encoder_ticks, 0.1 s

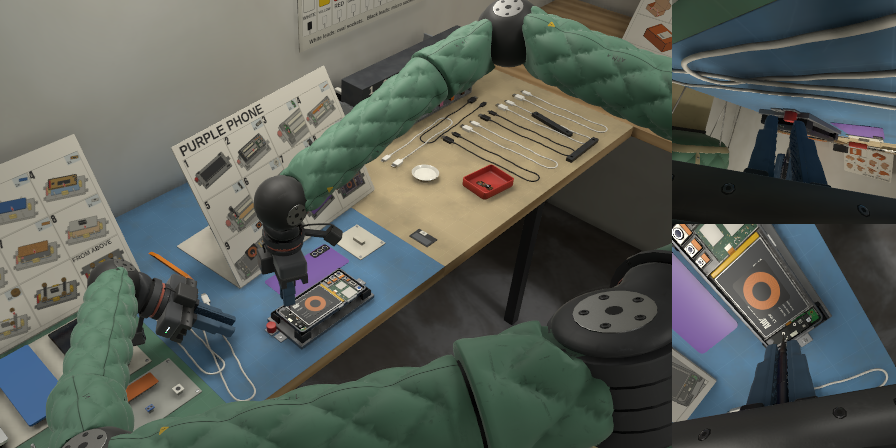R joints 94 3 -109 93 -88 71 -161, 667 242 78, 0 0 -100, -94 34 0, 9. L joints 67 57 -87 84 136 -87 71, 711 346 37, -50 -69 -53, 81 -59 0, 14. Torso joints 735. Base. Camera -92 758 994, 59 -49 -64, -64 -77 0
3113,2080,805,3107,1049,2852,219,9,2811,2700,1063,3009,3592,1060,2859,14,735,0,0,2048

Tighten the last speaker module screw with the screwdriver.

3112,2079,804,3105,1050,2852,309,0,2811,2700,1063,3009,3592,1060,2859,14,735,0,0,2048
